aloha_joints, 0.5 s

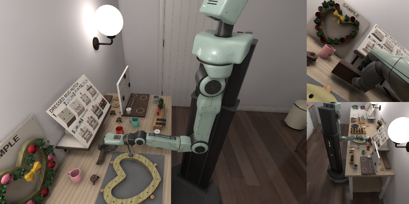R joints 59 -7 106 2 -23 -3, 390 -476 60, 33 -54 -77, 41 -66 63, 7, tips 20 37 148, 21 73 149, 8 53 77, -13 50 69. Torso joints 618. Base. Camera 746 167 896, -66 -47 -58, -58 82 -1
[1.033, -0.129, 1.857, 0.039, -0.398, -0.044, 0.06, 0.020, 0.037, 0.148, 0.021, 0.073, 0.149, 0.008, 0.053, 0.077, -0.013, 0.050, 0.069, 0.618, 0.000, 0.000, 0.000]

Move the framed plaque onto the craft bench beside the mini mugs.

[0.911, -0.160, 1.999, -0.519, -0.660, 0.515, 0.00, 0.022, 0.054, 0.143, 0.023, 0.060, 0.146, 0.008, 0.053, 0.076, -0.013, 0.052, 0.068, 0.618, 0.000, 0.000, 0.000]
